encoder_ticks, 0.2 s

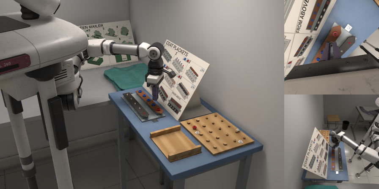R joints -50 99 84 115 79 91 0, 675 -63 83, 0 -1 -100, -91 -41 1, 10. Torso joints 596. Camera -254 -898 741, 63 63 -46, 70 -71 -1
1475,3175,3000,3355,2944,3089,2052,10,596

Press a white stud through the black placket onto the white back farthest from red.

1385,3160,2989,3366,2951,3103,2219,0,596
